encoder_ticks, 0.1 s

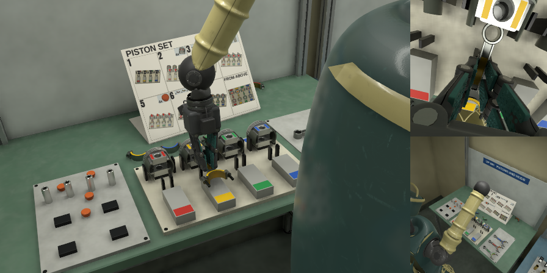R joints 130 7 25 114 -38 -33 60, 620 -54 71, -12 3 -99, -20 -98 0, 15. Torso joints 740. Base. Camera -108 410 675, 72 -46 -52, -56 -82 -5
3527,2123,2329,3343,1611,1673,2726,15,740,0,0,2048

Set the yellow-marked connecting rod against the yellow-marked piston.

3536,2099,2312,3352,1597,1710,2745,0,740,0,0,2048
